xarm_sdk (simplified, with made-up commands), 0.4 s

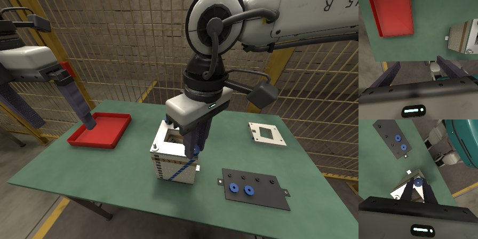R 343 -35 205, 0 0 -100, -65 76 0, 28. L 373 300 266, 0 0 -100, -1 -100 0, 128. Base. Head 1 41. Camera 154 1 472, 76 1 -65, 2 -100 0
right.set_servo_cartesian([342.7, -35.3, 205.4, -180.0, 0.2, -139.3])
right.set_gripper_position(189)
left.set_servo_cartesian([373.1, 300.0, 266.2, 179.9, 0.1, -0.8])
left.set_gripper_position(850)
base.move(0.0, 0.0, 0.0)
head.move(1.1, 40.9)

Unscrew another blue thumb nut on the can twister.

right.set_servo_cartesian([342.9, -34.5, 205.5, -180.0, 0.1, -85.6])
right.set_gripper_position(98)
left.set_servo_cartesian([373.2, 300.1, 266.2, 179.9, 0.1, -0.8])
